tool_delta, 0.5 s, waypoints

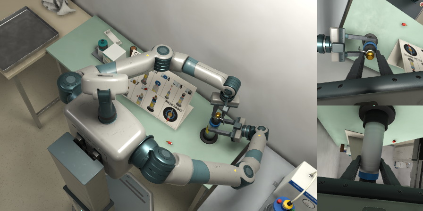R 395 1625 848, -87 34 36, -38 0 -92, 57. L 402 1505 844, -1 100 0, -100 -1 9, 37. Base. Camera 1761, 6 86 51, 100 -7 0

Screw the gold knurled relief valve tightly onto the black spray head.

R500500499500500500487 L500500500500500502473 B500500500
